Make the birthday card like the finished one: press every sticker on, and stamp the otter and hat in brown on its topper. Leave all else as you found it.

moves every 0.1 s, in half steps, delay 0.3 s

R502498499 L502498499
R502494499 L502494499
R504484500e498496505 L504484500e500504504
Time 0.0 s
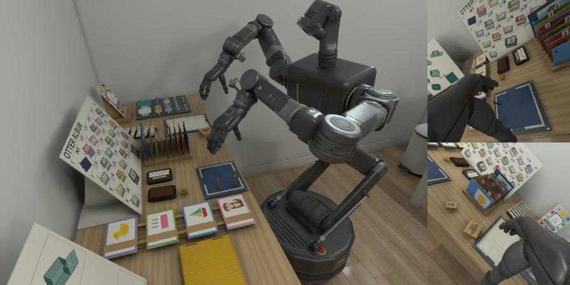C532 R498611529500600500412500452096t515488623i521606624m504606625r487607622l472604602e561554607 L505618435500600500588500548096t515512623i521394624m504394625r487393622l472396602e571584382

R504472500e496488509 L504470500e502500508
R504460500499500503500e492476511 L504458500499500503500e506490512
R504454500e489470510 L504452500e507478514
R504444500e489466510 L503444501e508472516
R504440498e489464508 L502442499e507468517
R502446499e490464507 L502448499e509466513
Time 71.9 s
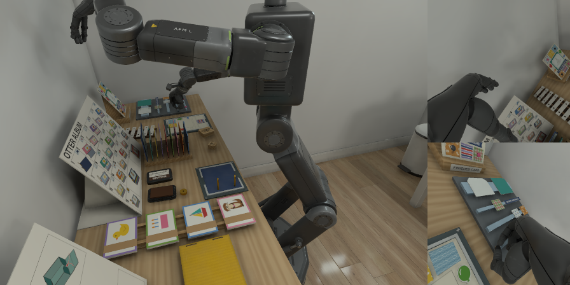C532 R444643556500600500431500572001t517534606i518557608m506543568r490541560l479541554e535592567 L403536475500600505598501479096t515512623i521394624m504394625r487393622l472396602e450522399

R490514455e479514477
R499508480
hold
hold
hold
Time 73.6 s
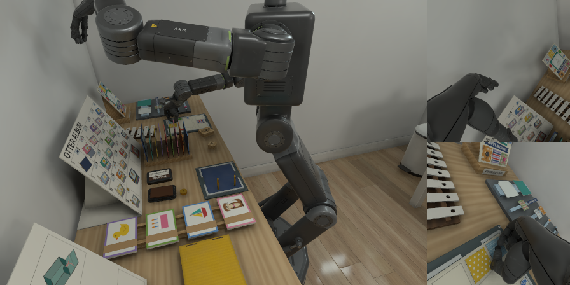C532 R440651541500600500431500572001t518534606i518557608m506543568r490541560l479541554e529599558 L403536475500600505598501479096t515512623i521394624m504394625r487393622l472396602e450522399

Rt500499500i500501500
Rt500498500i500502500
Rt500497500i500503500
R502498499t500497500i499506500m500500502r500500502l500500502
Rm500500504l500498503
Rr500500502l500499503
R502492499r500500502
R501480497
R508476489m500500501r500499501
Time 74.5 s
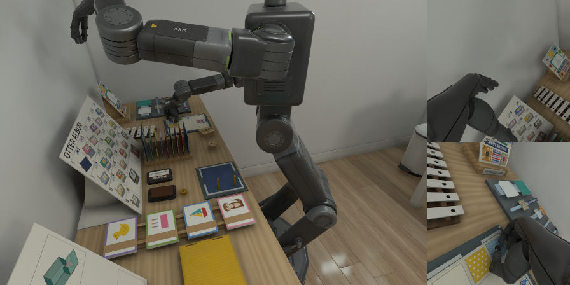C532 R440652542500600500430500572008t518530606i518563608m506543571r490541562l478540557e529599558 L403536475500600505598501479096t515512623i521394624m504394625r487393622l472396602e450522399

R519484476m500500502r500499501l501500501
R523500475r500500502
R514510484r500500502
R504512495i500499500l500499501
R501514497m500500501
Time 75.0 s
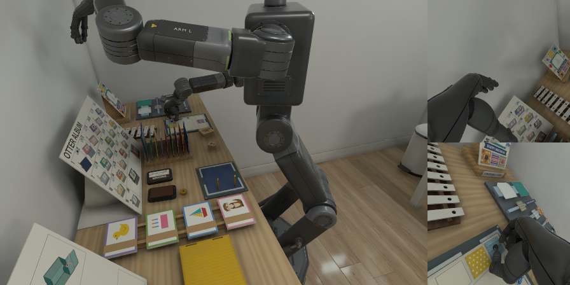C532 R442649539500600500430500572009t518530606i518564608m506543573r490540564l479540558e531600558 L403536475500600505598501479096t515512623i521394624m504394625r487393622l472396602e450522399

R501510497
hold
Ri500501501
Ri500501502
hold
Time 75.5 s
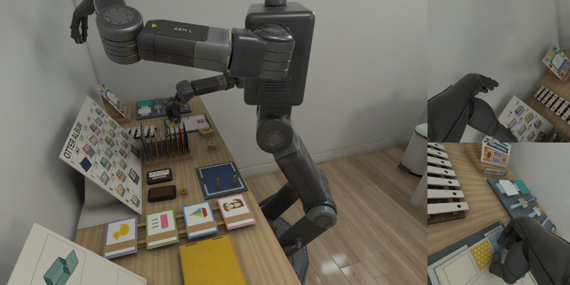C532 R443651538499600501431499572008t518530606i518562607m506543574r490540566l478539559e531600557 L403536475500600506598502479096t515512623i521394624m504394625r487393622l472396602e450522399

R503502496i499502502
R501486506
R497466520i499502503
R490448550i500501501
R486444573i500499499e498460544
R484450583
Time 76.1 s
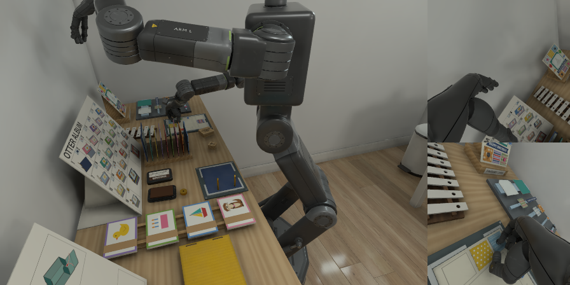C532 R443648540500600500431500572009t518530606i517564609m506543574r490540566l478539559e531599558 L403536475500600505598501479096t515512623i521394624m504394625r487393622l472396602e450522399

R486458573
R492474545t500501500
hold
R501496497
hold
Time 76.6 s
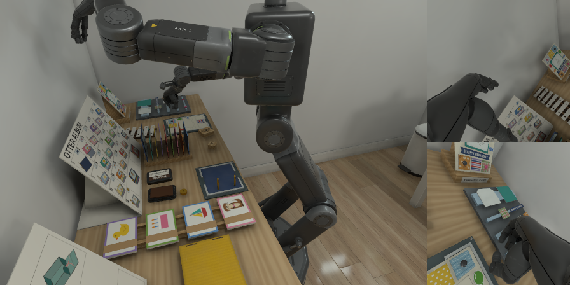C532 R439638557500600500431500572008t518530606i518564608m506543574r490540566l478539559e531591567 L403536476500600505598501479096t515512623i521394624m504394625r487393622l472396602e450522399

hold
B501497500
R502498499 B502488501
B504475502
B505462502
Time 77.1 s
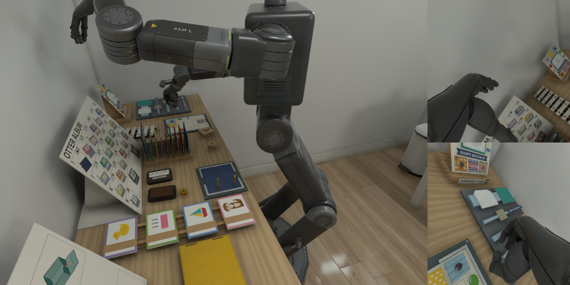C532 R439637557500600500431500572008t518531606i518564608m506543574r490540566l478539559e531591568 L403536475500600506598501479096t515512623i521394624m504394625r487393622l472396602e450522400

B507454502
B508448502
B508448503
B507452503
B506459502
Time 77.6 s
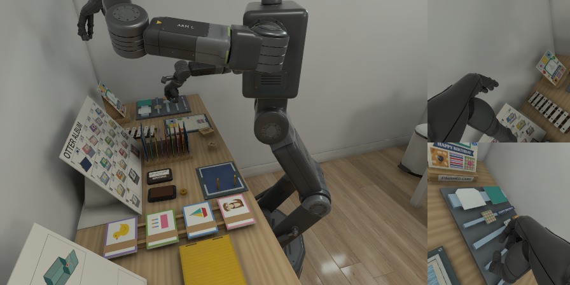C532 R438638577500600500430500571008t518531606i518564608m506543574r490540566l478539559e530591588 L403536495500600506598502480096t515512623i521394624m504394625r487393622l472396602e450522420

B505469501
B503483501
hold
hold
hold
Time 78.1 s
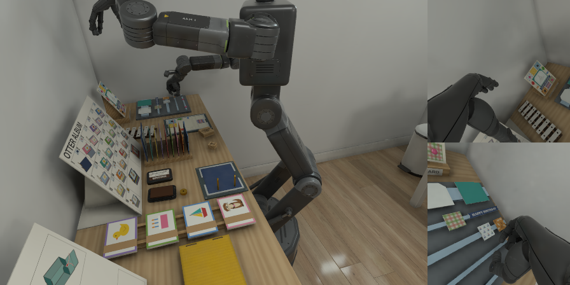C532 R437638597500600500429500571008t518531606i518564608m506543574r490540566l478539559e529591607 L402536514500600505598501481096t515512623i521394624m504394625r487393622l472396602e450522437

hold
hold
hold
hold
hold
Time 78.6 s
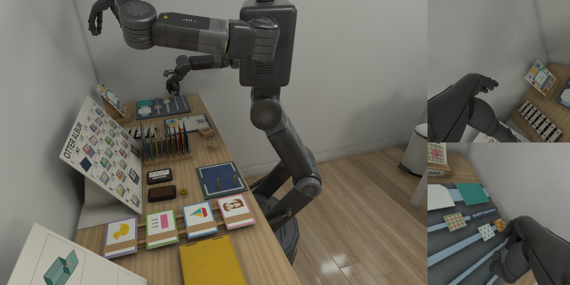C532 R437637595500600500429500571008t518531606i518564608m506543574r490540566l478539559e529591607 L402536513500600506598501481096t515512623i521394624m504394625r487393622l472396602e450522438

hold
hold
hold
R498502517504482498500
R494506532506462495500
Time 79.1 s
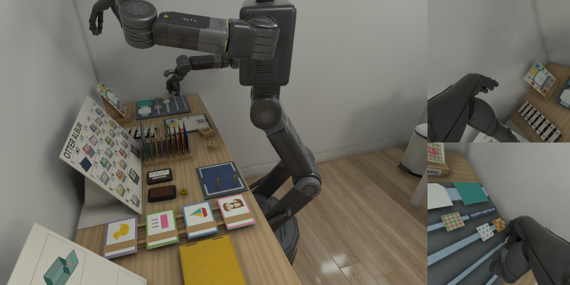C532 R437638595500600500429500571008t518531606i518564608m506543574r490540566l478539559e529591607 L402536513500600506598501481096t515512623i521394624m504394625r487393622l472396602e450522438

R494508539508446494500
R494506537511440494500
R495504534512436496500
R494504532512436496500
R493504535512434498500
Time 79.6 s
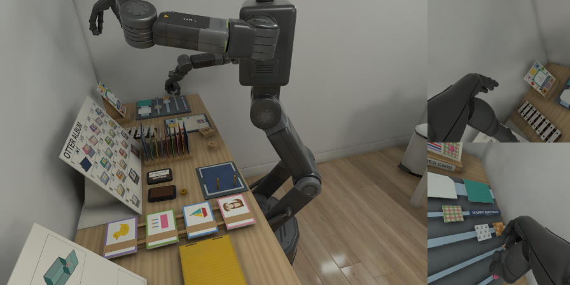C532 R436640603503600506410500544008t518531606i518564608m506543574r490540566l478539559e532584613 L402536513500600505598501481096t515512623i521394624m504394625r487393622l472396602e450522438

R496508536513436500500
R495508539512440501500
R495508539510448502500
R498502526506468503500
hold
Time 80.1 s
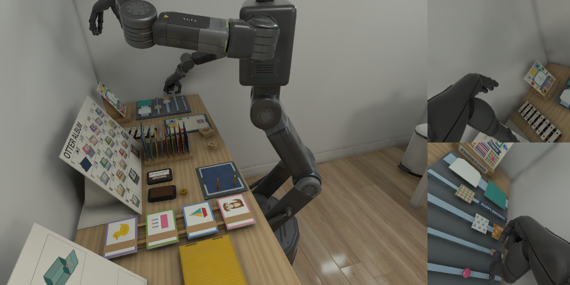C532 R434642613499598518400501490008t518531606i518564608m506543574r490540566l478539559e533574620 L402536513500600505598501481096t515512623i521394624m504394625r487393622l472396602e450522438

hold
hold
hold
R503512492
R505524488
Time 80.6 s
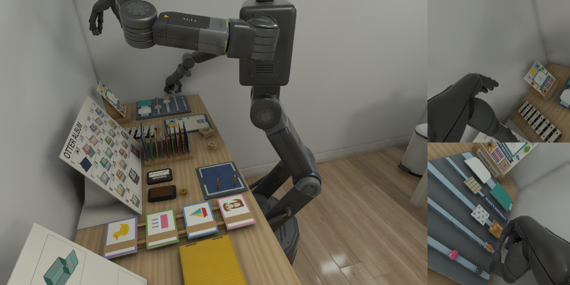C532 R433643616495598520403500476008t518531606i518564608m506543574r490540566l478539559e533572621 L402536513500600506598501481096t515512623i521394624m504394625r487393622l472396602e450522437

R505526488501500497500
R503518496
R501510497
hold
hold
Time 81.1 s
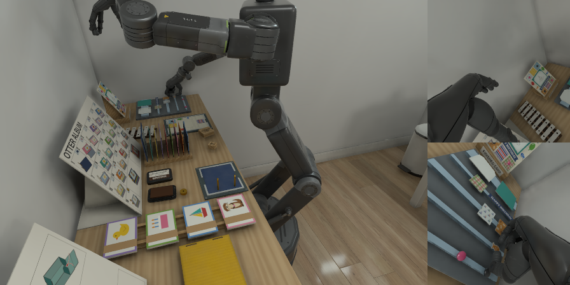C532 R434648615496598520403501476008t518531606i518564608m506543574r490540566l478539559e532575619 L402536513500600505598501481096t515512623i521394624m504394625r487393622l472396602e450522438

hold
hold
hold
R502496499
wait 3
R502498499t500504500i501495500
hold
Rt500504500i501495500
Ri500495500
Ri500495500
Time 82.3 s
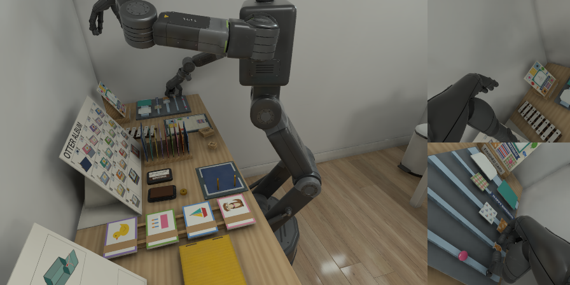C532 R434648615496598520403501476005t518532607i518561608m506543574r490540566l478539559e532575619 L402536513500600505598501481096t515512623i521394624m504394625r487393622l472396602e450522438

Rt500498499i500499499
Rt501501498i501497498m500500498r500500498l501501499
Ri501497497m500500497r500500497l501500497
Rt500503499i500497499m500500497l501500497
Rm500500497r500500497l500500497
R502490495m500500497r500500497
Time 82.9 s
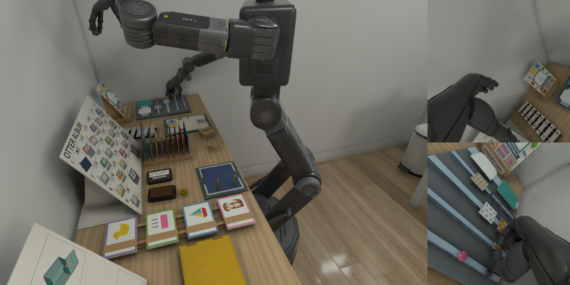C532 R434648615496598520403501476002t518533606i519557608m506543573r490540565l479539559e532575619 L402536513500600505598501481096t515512623i521394624m504394625r487393622l472396602e450522438

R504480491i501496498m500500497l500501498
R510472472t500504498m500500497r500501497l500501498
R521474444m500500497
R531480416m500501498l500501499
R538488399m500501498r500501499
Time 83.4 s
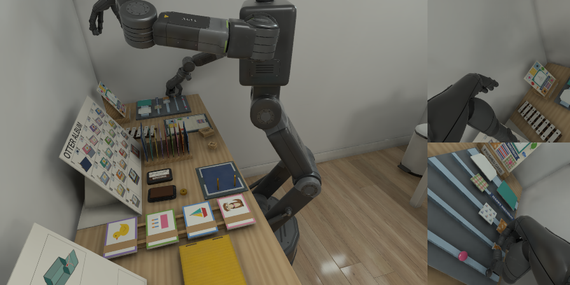C532 R434646614496598520403501476002t518534606i519557608m507543568r490540561l479540555e533574620 L402536513500600505598501481096t515512623i521394624m504394625r487393622l472396602e450522438

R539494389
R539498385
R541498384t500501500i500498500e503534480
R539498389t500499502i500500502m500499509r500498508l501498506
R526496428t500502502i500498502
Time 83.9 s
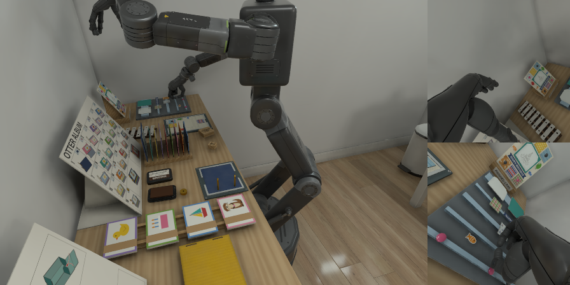C532 R442643592496598520403501476000t518537605i519554606m507544565r490542558l478541553e538578618 L402536513500600506598501481096t515512623i521394624m504394625r487393622l472396602e450522438

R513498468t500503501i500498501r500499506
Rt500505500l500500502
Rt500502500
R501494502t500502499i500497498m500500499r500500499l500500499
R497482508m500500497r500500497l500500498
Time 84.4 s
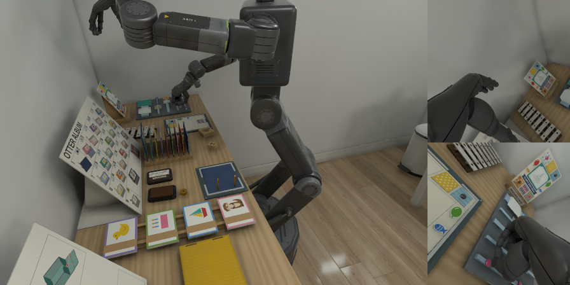C532 R448643574496598521403501477000t518539606i519552608m507543574r490540566l479539559e538584615 L402536513500600506598501481096t515512623i521394624m504394625r487393622l472396602e450522438

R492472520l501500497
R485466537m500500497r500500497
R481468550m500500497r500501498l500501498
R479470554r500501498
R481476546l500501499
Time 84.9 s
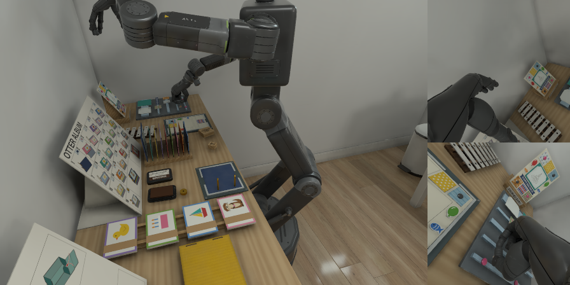C532 R447640577496598520403501476000t517540606i519551608m507543571r490540563l479539557e537580617 L402536513500600506598501481096t515512623i521394624m504394625r487393622l472396602e450522438

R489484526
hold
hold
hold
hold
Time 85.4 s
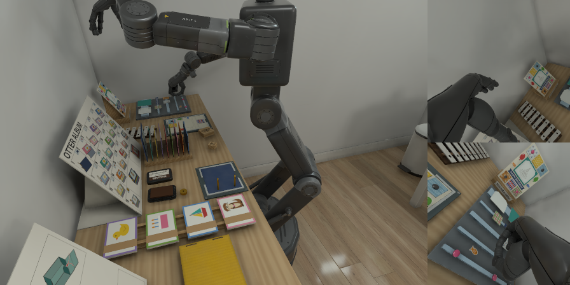C532 R443635588496598520403501476000t517540606i519551608m507543569r490541561l479540555e537575620 L402536513500600505598501481096t515512623i521394624m504394625r487393622l472396602e450522438

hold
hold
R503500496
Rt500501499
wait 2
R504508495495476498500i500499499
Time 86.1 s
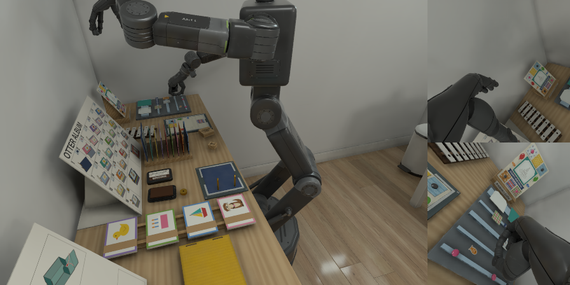C532 R443635587496598520403501476000t517540606i519551608m507543569r490541561l479540555e537575620 L402536513500600505598501481096t515512623i521394624m504394625r487393622l472396602e450522438

R507516492489450497500t500496500i500505500m500500502r500500501l500500501
R507516496487436493500t500490501i499513500m500499503r500500502l500499503
R505514497487436493500t500489499i498516500m500499504r500499503l500499504
R504512498486436491500t500490500i498512500m499501504r500499503
R502512495488434490500
R503510492487432489500r500500502
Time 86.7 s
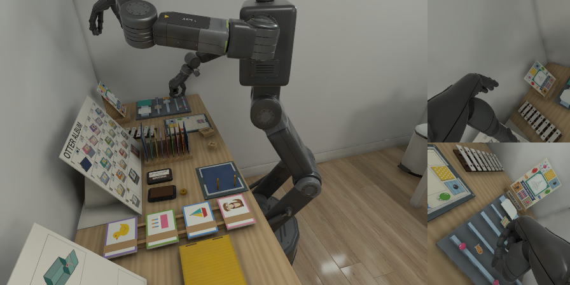C532 R444638586494599512416502446003t517533607i519560608m507543571r490541563l479540557e535569623 L402536513500600505598501481096t515512623i521394624m504394625r487393622l472396602e450522438

R503510489489434488500
R503510492491434487500
R502512490494432485500
R503514489496434484500
R505516488499438485500
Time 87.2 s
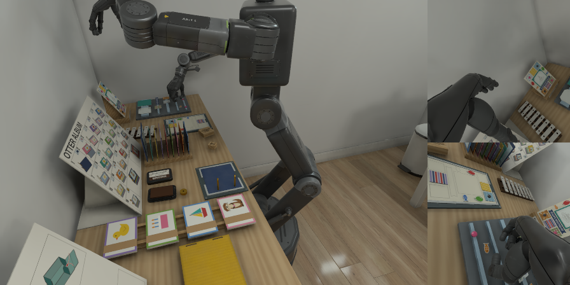C532 R445642585501600500458500409015t517526606i517568608m506544574r491540566l479539559e523574617 L402536513500600505598501481096t515512623i521394624m504394625r487393622l472396602e450522438

R505510493500460491500
hold
R504498498502498499500
R504498498
hold
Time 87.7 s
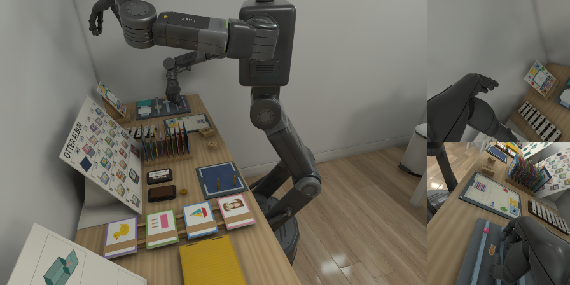C532 R445646583512599500504499400015t517526606i517569608m506544574r491540566l479539559e509577609 L402536513500600505598501481096t515512623i521394624m504394625r487393622l472396602e450522438

R504504500
R513518500
R516526501
R512522501
R504512500
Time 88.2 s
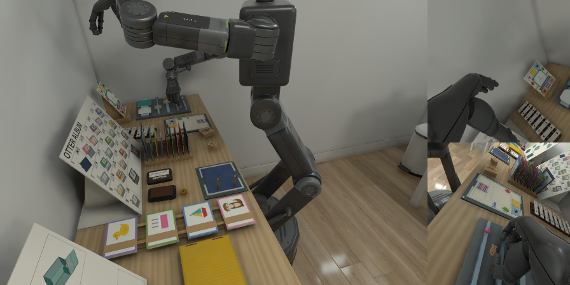C532 R446647583512599500504500400015t517526606i517569608m506544574r491540566l479539559e509578608 L402536513500600505598501481096t515512623i521394624m504394625r487393622l472396602e450522438

R502506499
R501500497
hold
hold
Rt500505500i501495500
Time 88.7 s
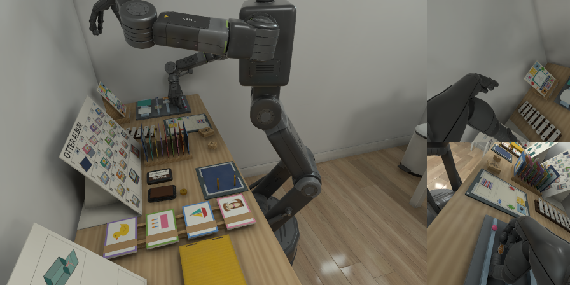C532 R448651583512599501504500400015t518526606i517568607m506544574r491540566l479539559e510579608 L402536513500600506598501481096t515512623i521394624m504394625r487393622l472396602e450522438

Rt500510500i501490500
Rt500502500i500498500r500500499
Rt500503499i500499499m500500497r500500497l500500497
R503494496t500502499i500499499l501500497
R504482498m500500497r500500497
R502468499m500500497r500500497l501501498
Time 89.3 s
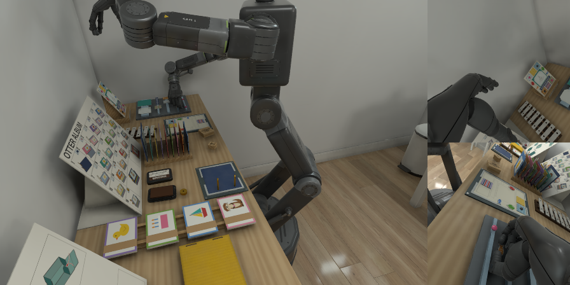C532 R448651583512599501504500400008t518531606i518563607m506544573r491540565l479539559e510579608 L402536513500600505598501481096t515512623i521394624m504394625r487393622l472396602e450522438

R502458499t500502500i500498500m500500497l500500498
R501464497t500502501i500497501m500500504r499500504l500500503
Rt500500501i500499500r499500504
R501494497t500498501i500500501r500501504
Rt500499500
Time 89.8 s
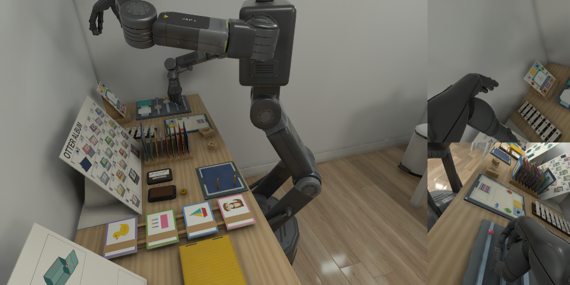C532 R448644583512599501504500400003t518534606i518560607m506544570r490540562l479539556e511577610 L402536513500600505598501481096t515512623i521394624m504394625r487393622l472396602e450522438

Rt500502499i500497499m500500499r500500499l500500499
Rt500503500i500497500m500500501r499500500l500500501
R499490498501498502500t500501500i500499500m500500501
R494480497501496506500t500496501i500504501m500500501r500500501
R491486496500492513500t500491502i499508500
R491510496499486519500t500491501i499509499
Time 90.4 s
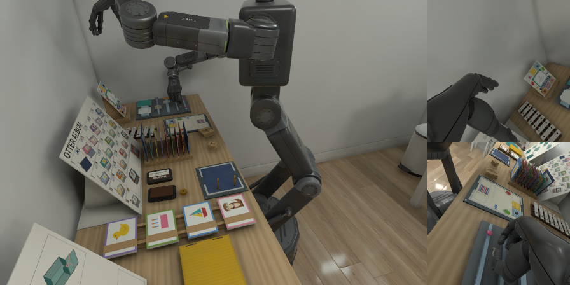C532 R448644583512599501504500400000t518535606i518558608m506543574r490540565l479539559e511577610 L402536513500600505598501481096t515512623i521394624m504394625r487393622l472396602e450522438

R495524498498486517500i499506500
Rt499498499
R501504497
hold
hold
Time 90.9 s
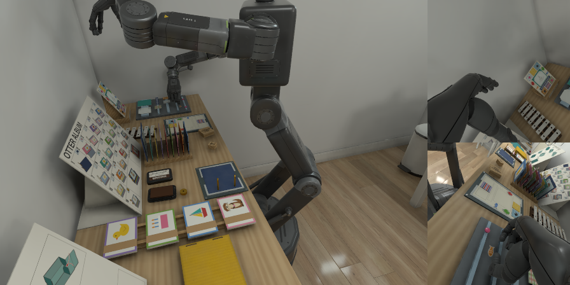C532 R445645583501600500513500401015t517526607i517568608m506544574r490540566l479539560e512578610 L402536513500600505598501481096t515512623i521394624m504394625r487393622l472396602e450522438

R504504498501488502500
R504510500501478502500
R505516502500472500500
R505516502500474500500
R504516500500482500500
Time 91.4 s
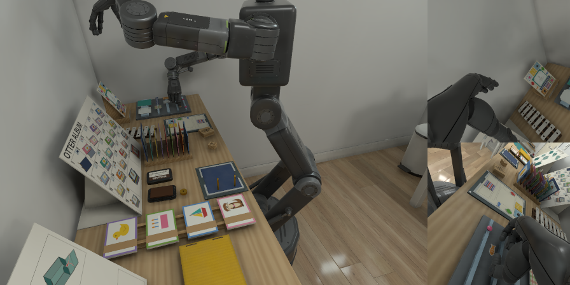C532 R445647583500600500520500402015t517526606i517568608m506544574r490540566l479539560e510578609 L402536513500600505598501481096t515512623i521394624m504394625r487393622l472396602e450522438

R504512498
R502508499
hold
hold
R502500499
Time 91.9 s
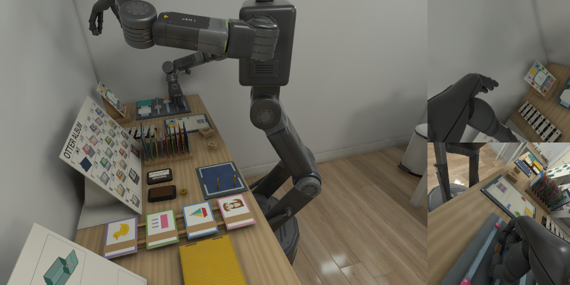C532 R446651583500600500532500405015t517526606i517568608m506544574r490540566l479539560e507580606 L402536513500600505598501481096t515512623i521394624m504394625r487393622l472396602e450522438

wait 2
R502500499497500499500
R502502499495500498500
hold
Rt501499500
hold
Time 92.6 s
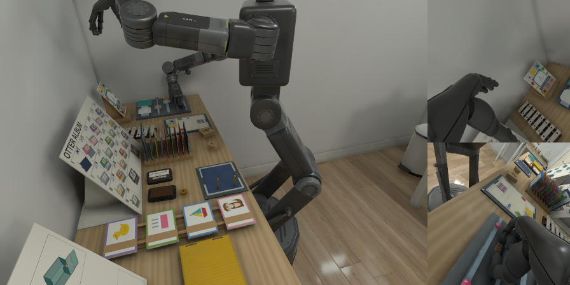C532 R446651583500600498533498405015t517526606i517568607m506544574r490540566l479539560e506580606 L402536513500600505598501481096t515512623i521394624m504394625r487393622l472396602e450522438

hold
Rt501504501i500495501
hold
Ri501495500
R503502501t500503500i501494500
Ri501494500
Rt500502500i500495500
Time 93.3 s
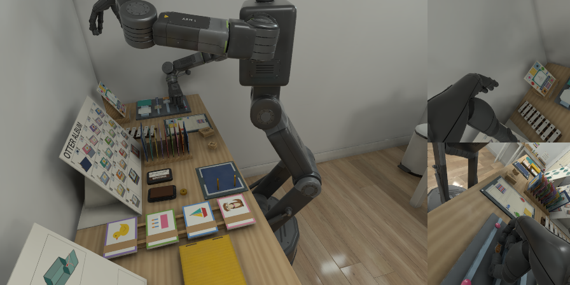C532 R446651583500600497533497406011t517528607i517565608m506543574r490540566l479539560e506580605 L402536513500600506598501481096t515512623i521394624m504394625r487393622l472396602e450522438

Rt500500499i500498499r500500499l500500499
Rt500502498i500497498m500500497r500500497l500500497
R502496499
R502484499t501503499i501495498m500500497r500500497l501500497
R502470499t500503499m500500497r500500497l501501498
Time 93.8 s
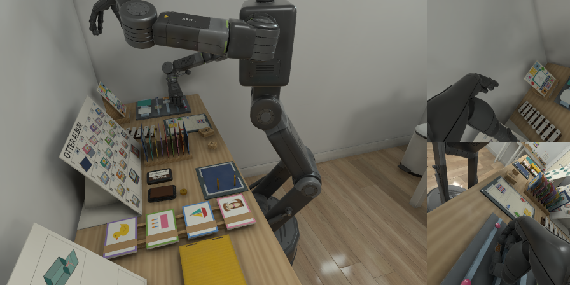C532 R446651583500600497533497406009t517529606i518562608m506543574r490540565l478539559e506580605 L402536513500600506598501481096t515512623i521394624m504394625r487393622l472396602e450522438

R502458499m500500497l501501498
R504462498m500500497r500500497l500500498
Rt499502499i500496499m500500497r500501498l500500498
hold
Rm500501500
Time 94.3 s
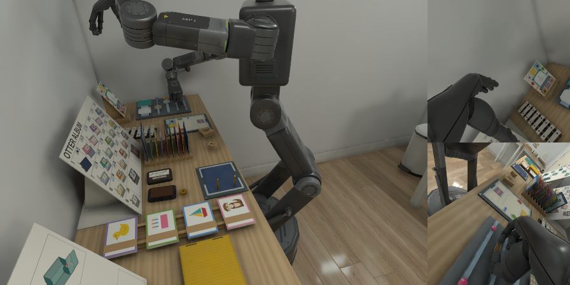C532 R446644583500600497533497405008t518530607i518562608m506544568r490540561l479540555e508578608 L402536513500600505598501481096t515512623i521394624m504394625r487393622l472396602e450522438

R501496497i501496498m500500501l500500501
R502496495
R508498480
R515500460
R523500436
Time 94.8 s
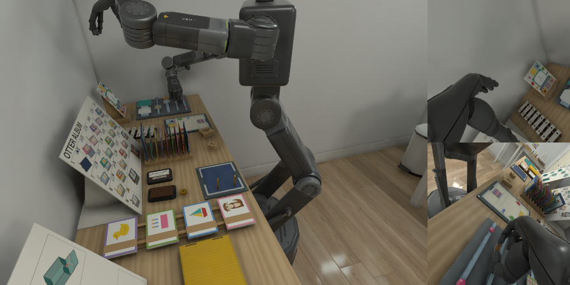C532 R446644583501600497532497405008t518530607i518562609m506544567r490541560l478540554e508578608 L402536513500600505598501481096t515512623i521394624m504394625r487393622l472396602e450522438

R528500415e515510503
R533502399e513512500
R537504390
R538504388
R538504388
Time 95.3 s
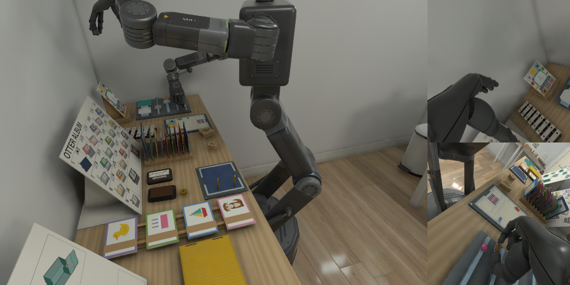C532 R451645567501600498533498405008t518530607i518562608m506544568r490541560l478540555e511580609 L402536513500600505598501481096t515512623i521394624m504394625r487393622l472396602e450522438

R539502385
R537502388
R537504393
R534502401
R528502420
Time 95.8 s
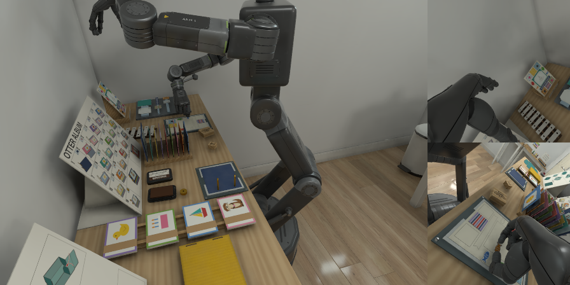C532 R461646539501600498532498405008t518530607i518562608m506544568r490541560l478540555e512587604 L402536513500600505598501481096t515512623i521394624m504394625r487393622l472396602e450522438

R520500440
R512500467
hold
R502498499
hold
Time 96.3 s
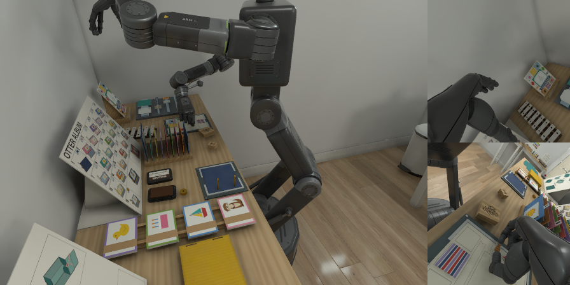C532 R467647521501600498532497405008t518530607i518562608m506544568r490541560l478540555e510592597 L402536513500600506598501481096t515512623i521394624m504394625r487393622l472396602e450522438

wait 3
R500498500
hold
hold
R502498499
hold
hold
R502510499498502501500
R500520500496502500500
R500524500
R499516498
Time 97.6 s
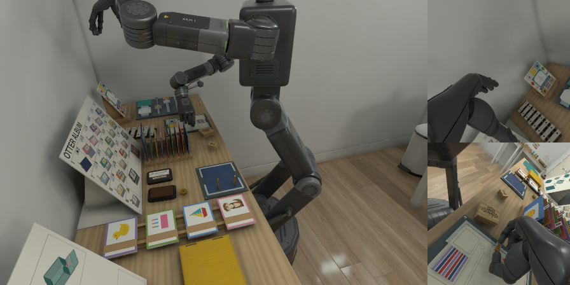C532 R466647521501600497532497405008t518530607i518562608m506544568r490541560l478540555e510592597 L402536513500600506598501481096t515512623i521394624m504394625r487393622l472396602e450522438

R501510497
R501504497500500500500
hold
hold
hold
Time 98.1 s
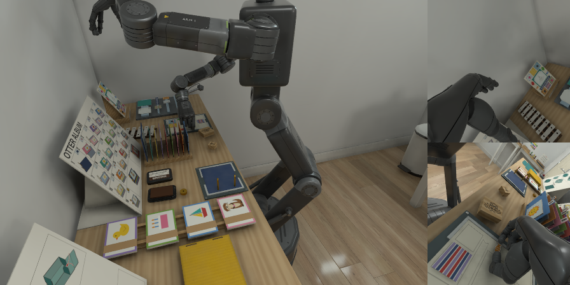C532 R466652521501600495532495405008t518530607i518562608m506544568r490541560l478540555e511593596 L402536513500600505598501481096t515512623i521394624m504394625r487393622l472396602e450522438

Rt499501499i500498499
Rt500499500i500499500
Ri500501500
Rt500498500i500502500
Rt500497500i500505500m500500501r500500501
Rt499496500i499506500m500500503r500500502l500499502
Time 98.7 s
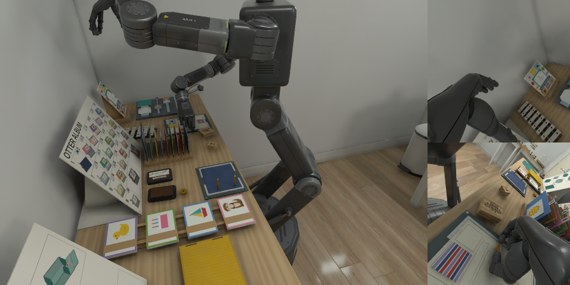C532 R466652521501600495532495405009t518529607i518562609m506544568r490541560l478540555e511593596 L402536513500600506598501481096t515512623i521394624m504394625r487393622l472396602e450522438

Rt499498499i499504499m500500505r500498503l501498503
Rt500499499m500500505r500498503
R502494499r500500502l500500502
R502484499r500500502l500500502
R500482504505500502500m500500501
